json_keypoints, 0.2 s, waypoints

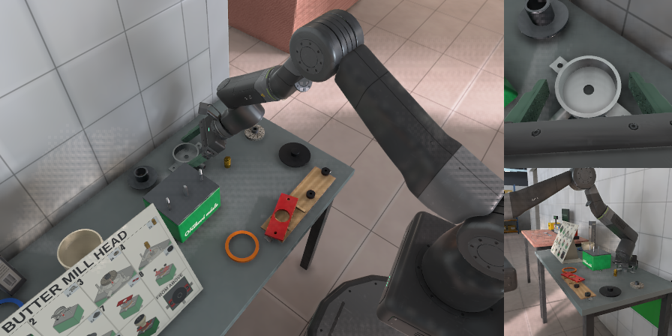R 788 -68 23, 60 50 -63, 64 -77 0, 96. Base. Camera 284 482 868, 29 -55 -78, -87 -50 3
{"arm": {"points": [716.3, -127.2, 98.6, 751.0, -22.9, 23.2, 825.0, -112.3, 22.8]}, "base": [0.0, 0.0, 0.000]}

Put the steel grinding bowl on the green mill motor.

{"arm": {"points": [716.1, -127.3, 98.7, 762.9, -37.6, 23.2, 812.7, -97.8, 23.1]}, "base": [0.2, 0.2, 0.000]}
